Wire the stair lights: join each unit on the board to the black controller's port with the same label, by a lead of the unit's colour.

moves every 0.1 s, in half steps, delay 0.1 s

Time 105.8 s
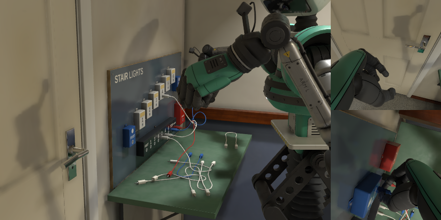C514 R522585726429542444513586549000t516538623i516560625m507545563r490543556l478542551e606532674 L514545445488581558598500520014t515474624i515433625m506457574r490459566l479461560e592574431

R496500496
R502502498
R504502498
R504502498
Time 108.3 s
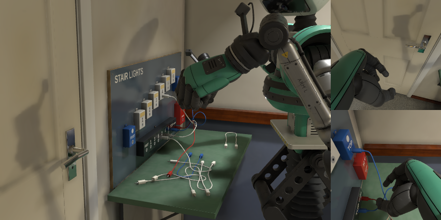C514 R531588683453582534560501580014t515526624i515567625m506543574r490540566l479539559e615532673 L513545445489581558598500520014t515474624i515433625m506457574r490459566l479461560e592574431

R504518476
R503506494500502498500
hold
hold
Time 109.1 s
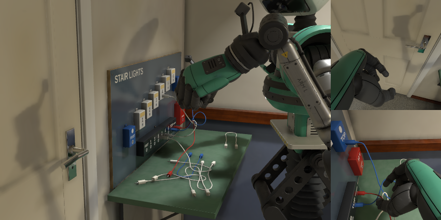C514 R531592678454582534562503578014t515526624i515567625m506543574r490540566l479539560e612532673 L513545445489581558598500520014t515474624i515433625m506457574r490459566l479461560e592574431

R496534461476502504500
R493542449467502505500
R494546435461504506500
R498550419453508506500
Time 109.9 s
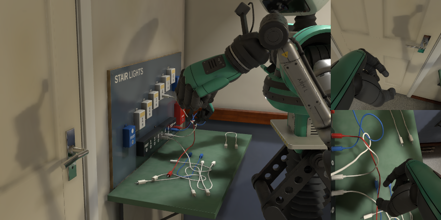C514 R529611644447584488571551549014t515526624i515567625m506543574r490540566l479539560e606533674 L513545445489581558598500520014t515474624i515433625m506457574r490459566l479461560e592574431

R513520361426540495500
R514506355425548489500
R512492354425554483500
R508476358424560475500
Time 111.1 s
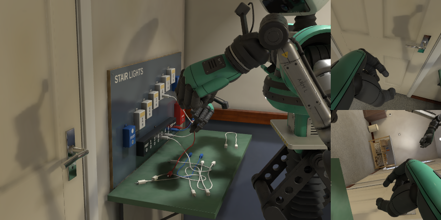C514 R524595573454578457515459410014t515526624i515567625m506543574r490540566l479539560e592535673 L513545445489581558598500520014t515474624i515433625m506457574r490459566l479461560e592574431

R466494481461570428500
R469506491467568429500
R476514496471562429500
R484524500474558431500
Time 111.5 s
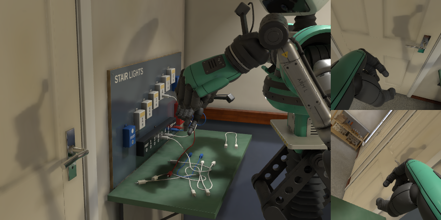C514 R518597570476585453448448432014t515526624i515567625m506543574r490540566l479539560e588536672 L513545445489581558598500520014t515474624i515433625m506457574r490459566l479461560e592574431

R490530503480554436500e484506494
R497534506486548440500e488510495
R505534507489540447500
R509530507490536453500
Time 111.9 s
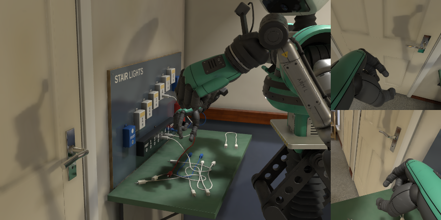C514 R518604571497584446411473463014t515526624i515567625m506543574r490540566l479539560e585537671 L513545445489581558598500520014t515474624i515433625m506457574r490459566l479461560e592574431

R510528505494530459500
R510522503495524467500
R510518503498518476500
R508512503500512482500
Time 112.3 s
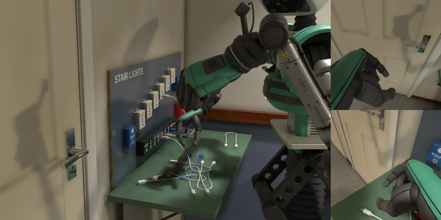C514 R521609572507581442402496482014t515526624i515567625m506543574r490540566l479539560e584538670 L513545445489581558598500520014t515474624i515433625m506457574r490459566l479461560e592574431

R504506500499506490500
hold
hold
R494510524500508500500
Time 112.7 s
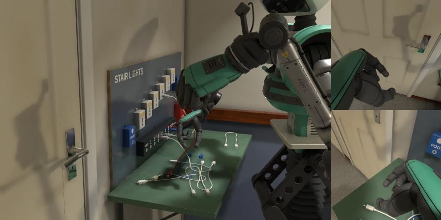C514 R522610572509581442401500485014t515526624i515567625m506543574r490540566l479539560e583538670 L513545445489581558598500520014t515474624i515433625m506457574r490459566l479461560e592574431

R483524549500520500500
R472542578500532500500
R467554597502540500500
R464562605502542500500
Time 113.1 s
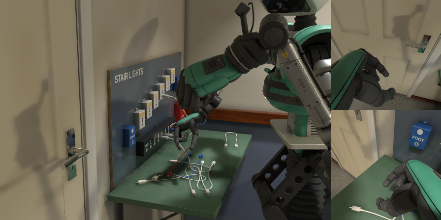C514 R516618587497581441400500506014t515526624i515567625m506543574r490540566l479539560e591540672 L513545445489581558598500520014t515474624i515433625m506457574r490459566l479461560e592574431

R464564601500542500500
R470566588500538500500
R475564570500530500500
R484556543502520500500e485520493
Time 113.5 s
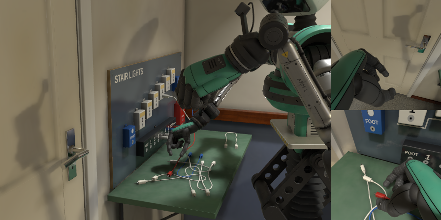C514 R510632605482581444405501532014t515526624i515567625m506543574r490540566l479539560e593544671 L513545445489581558598500520014t515474624i515433625m506457574r490459566l479461560e592574431

R492544519502510500500
R498524504
R502510500
hold
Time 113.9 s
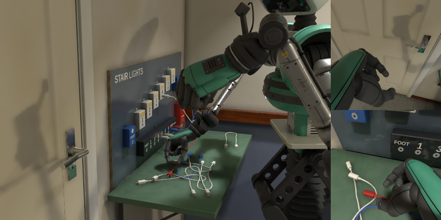C514 R509638608479581446407500536014t515526624i515567625m506543574r490540566l479539560e591547670 L513545445489581558598500520014t515474624i515433625m506457574r490459566l479461560e592574432

hold
R493506487t500501500
R487512473500498500500t501509498i501493498m500500499r500500499l500500499
R485518462t500502500i500499500m500500501r500500501l500501500
R485522462500498500500t501506499i501495499m500501500r499500500
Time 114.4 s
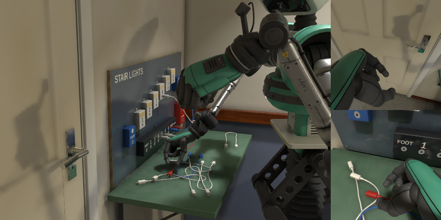C514 R507640604480581445406500535008t515530623i515564624m506543573r490540565l479539559e587550669 L513545445489581558598500520014t515474624i515433625m506457574r490459566l479461560e592574432

R487526469t501515496i502486496m500501498r500500498l500500498
R490526477500498500500t499500500i500500501m500501500r500499500l500499500
R495520487t500506498i501494499m500500499r500500499l500500499
R498514496t499489503i498509503m500500502r500500501l500500501
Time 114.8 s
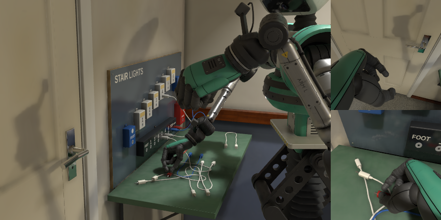C514 R504645598481581445406500534000t516537622i516559624m507544573r490540565l479539559e583555666 L513545445489581558598500520014t515474624i515433625m506457574r490459566l479461560e592574432

R500510500t500490502
Rt499488503r500500501
R500502504t498493501i500503500
R501498508t499499500
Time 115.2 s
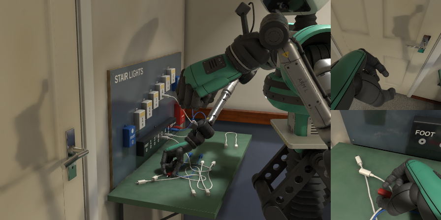C514 R504647598481581445406500534012t516527625i515564626m507544574r490540566l478539559e583556665 L513545445489581558598500520014t515474624i515433625m506457574r490459566l479461560e592574432

R505500511t499502500
R505500511
R503502506t500502500
R500504502
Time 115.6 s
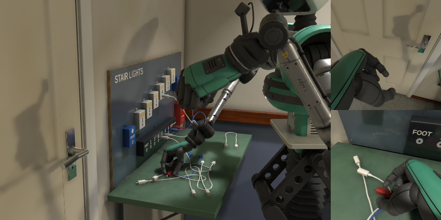C514 R505647600480581445406500534012t515528625i515565625m507544574r490540566l478539559e584555666 L513545445489581558598500520014t515474624i515433625m506457574r490459566l479461560e592574432

R500506500
R500504500
Rt498501499
hold
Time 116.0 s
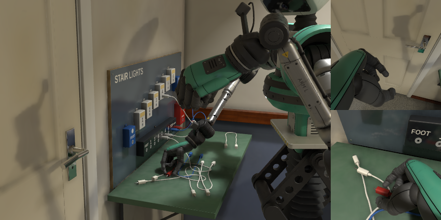C514 R505647600480581445406500534012t516528625i515565625m507544574r490540566l478539559e584556666 L513545445488581558598500520014t515474624i515433625m506457574r490459566l479461560e592574432

Rt498504499i499498500
R500504500t499504500i500496500
R500506500
Rt499503500i500496500
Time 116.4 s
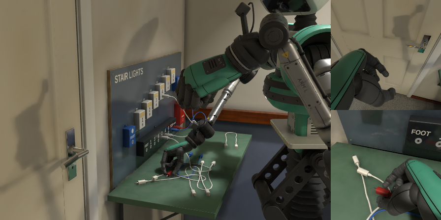C514 R505647600480581445406500534008t516531624i515563625m507544574r490540566l478539559e584556666 L513545445489581558598500520014t515474624i515433625m506457574r490459566l479461560e592574432

Rt499503500i500496500
Rt499503500i501495500
Rt499503500i501495500
Rt499499500i500496500
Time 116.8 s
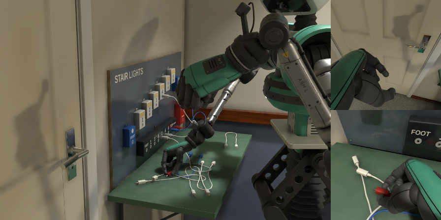C514 R505647600480581445406500534004t516533624i516560626m507544574r490540566l478539559e584556666 L513545445488581558598500520014t515474624i515433625m506457574r490459566l479461560e592574432

Rt499504499i500495498m500500499
Rt499510497i501490496m500500497r500500497l501500498
R504506498t500515495i502487494
Ri502488495m500500497r500500497l501501497
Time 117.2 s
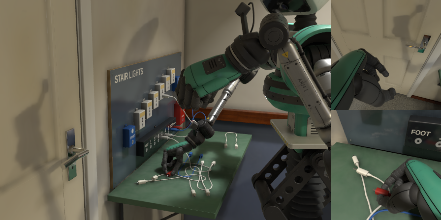C514 R505647600480581445406500534002t517534624i516557625m507544572r490540564l479539558e584556666 L513545445488581558598500520014t515474624i515433625m506457574r490459566l479461560e592574432

Ri502487496m500500497r500500497
R500502500t500516495i503485495m500500497l501500498
R502488502t501523491i504478490m500500497r500500497l500500498
R505470507498502498500t501524490i504477489m500500497l500500498
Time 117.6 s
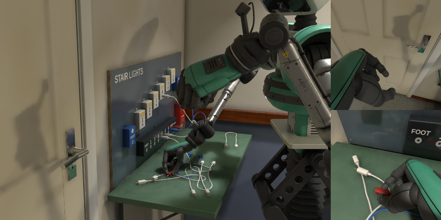C514 R505647600480581445406500534001t516535624i517557625m507544569r490540561l479540555e584555666 L513545445489581558598500520014t515474624i515433625m506457574r490459566l479461560e592574432

R520438526495510487500t502517494i502483493m500500497r500501497l500500498
R540416546490522475500t502510497i500490496m500500497r500501497l500501498
R560416562483532464500t503512497i501488496m500500497l500501498
R574430569476538458500t503514495i501486494m500500497r500501498
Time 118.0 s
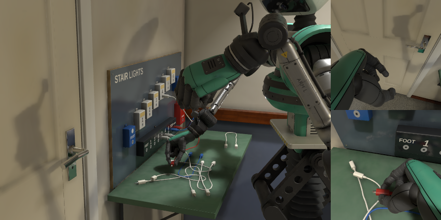C514 R511633607484581443411513544001t513535624i517557625m507544565r490541558l478541553e595541672 L513545445489581558598500520014t515474624i515433625m506457574r490459566l479461560e592574432

R579444574470542457500t503517494i502483493m500501498l500501499
R581454576468544459500t504520493i503481492r499502499l500501499
R581458582467544465500t504523491i504479491e611452491
R580460588471546471500t504525490i504477489
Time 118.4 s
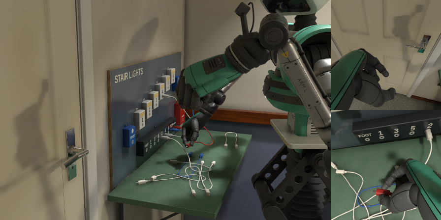C514 R528622622487571431437548561001t513535624i516557625m507545563r490542556l478542551e617529673 L513545445489581558598500520014t515474624i515433625m506457574r490459566l479461560e592574432

R577464596474546479500
R575468602479546486500i504477489
R568470605487544493500e591458456
R564472607492544497500e585470452
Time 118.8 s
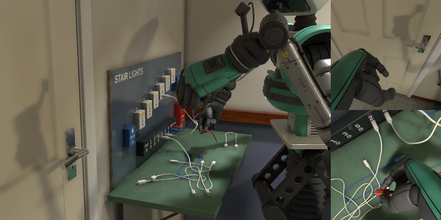C514 R544614642471561427467565568000t511536623i517556625m507545563r490543556l478542551e638518665 L513545445489581558598500520014t515474624i515433625m506457574r490459566l479461560e592574431

R560474608498544500500t508520492i503480491e571474453
R558476608504542502500t507513496i502487495r500501499e561476454
R552478609510542503500t507510497i500490496e544480460
R548482611512542501500
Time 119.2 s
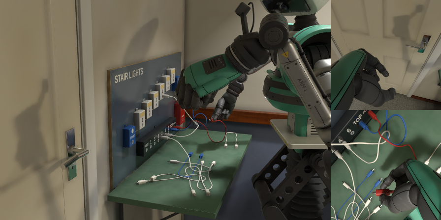C514 R556608666449561440489565575001t512535624i518557625m507545563r490543556l478542551e651513655 L513545445489581558598500520014t515474624i515433625m506457574r490459566l479461560e592574431

R540486612514540501500t504511497
R533490614516536500500
R521498617518532498500t501512496i502488496e487494511
R509506617520528496500t501513496e476508524
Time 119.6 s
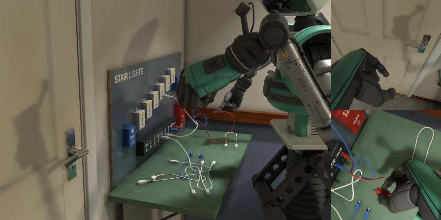C514 R564606690435566463511556582002t515534624i516557625m507545563r490543555l478542551e652510653 L513545445488581558598500520014t515474624i515433625m506457574r490459566l479461560e592574431

R487520615521522494500t501515495i502486495e460524538
R467534609521514492500t502517494i503483493
R445548597521504492500t502520493i503480492
R432558586519500492500t503522491i504478490
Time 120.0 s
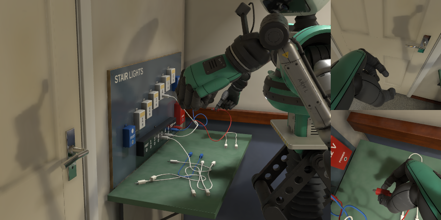C514 R561611715434573482524543587002t514535624i516557625m507545563r490543555l478542551e641517663 L513545445489581558598500520014t515474624i515433625m506457574r490459566l479461560e592574431

R423566573504502496500t503524490i505476489
R420570561490508501500
R417562544483510506500
R419544530483510508500
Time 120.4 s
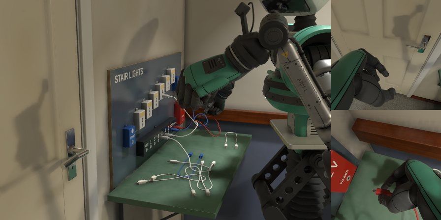C514 R546625730434574483527544586001t514535624i516557625m507545563r490543555l478542551e619529672 L513545445489581558598500520014t515474624i515433625m506457574r490459566l479461560e592574431

R434524520487508505500
R455510512
R477504506t502520492i504479491
Rt501513496i502486495
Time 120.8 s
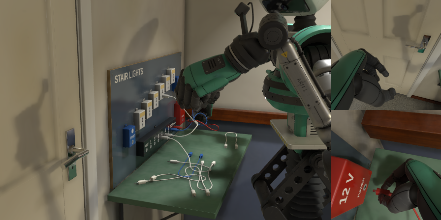C514 R533630734431570481529551581001t514535624i516557625m507545563r490543555l478542551e608534674 L513545445489581558598500520014t515474624i515433625m506457574r490459566l479461560e592574431

Rt501510497i502489496
hold
hold
R496498502500506500500
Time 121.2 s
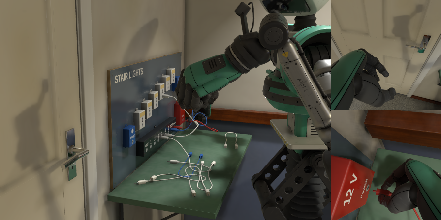C514 R533630734431570481529551581002t513534624i516557625m507545563r490543555l478542551e608534674 L513545445489581558598500520014t515474624i515433625m506457574r490459566l479461560e592574431

R494494501498510498500
R494494501498512496500
R494494501498512496500
R490496503500508496500
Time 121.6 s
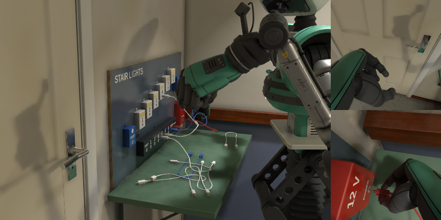C514 R532629735431571486536550578002t513534624i516557625m507545563r490543555l478542551e607534674 L513545445489581558598500520014t515474624i515433625m506457574r490459566l479461560e592574431

R488498503500504498500
R488498503
R490498503
hold
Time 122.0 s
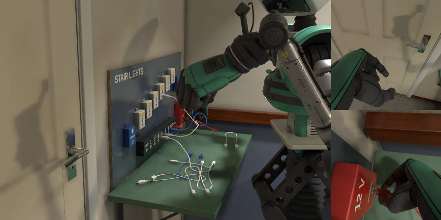C514 R530629735432572488539550577002t513534624i516557625m507545563r490543555l478542551e605535674 L513545445489581558598500520014t515474624i515433625m506457574r490459566l479461560e592574431

Rt502512496i502488495
R496500498t502515495i502485494
Rt503517494i503483493
Rt503519493i503480492
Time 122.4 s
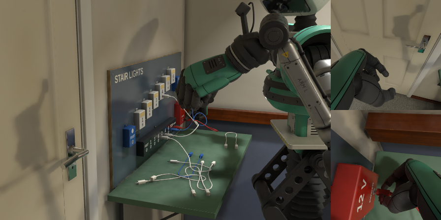C514 R530629735432572488539550577001t513535624i516557625m507545563r490543555l478542551e605535674 L513545445489581558598500520014t515474624i515433625m506457574r490459566l479461560e592574431

Rt504522492i504478491
R496500500t504526489i505473487
R492500499500500502500t505528488i506472486
R488500497502502504500t505528487i505471485
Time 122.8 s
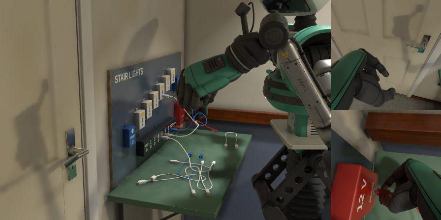C514 R530629736432572488539550577000t512536624i516557625m507545563r490543555l478542551e605535674 L513545445488581558598500520014t515474624i515433625m506457574r490459566l479461560e592574431

R486500495502502504500
R484500494502502504500
R480498494
R478498494500500502500
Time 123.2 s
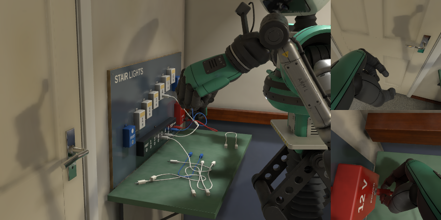C514 R529629736430571490540550577000t511537623i517557625m507545563r490543555l478542551e605535674 L513545445488581558598500520014t515474624i515433625m506457574r490459566l479461560e592574431

R476498494t507526489
R476498494
hold
hold
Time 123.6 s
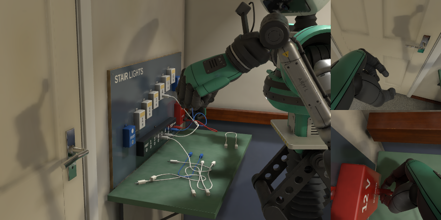C514 R528629736431571491541550577000t511537623i517558625m507545563r490543555l478542551e604536674 L513545445488581558598500520014t515474624i515433625m506457574r490459566l479461560e592574431

R480498494
hold
hold
R479496492t508526489i505470485
R479494490
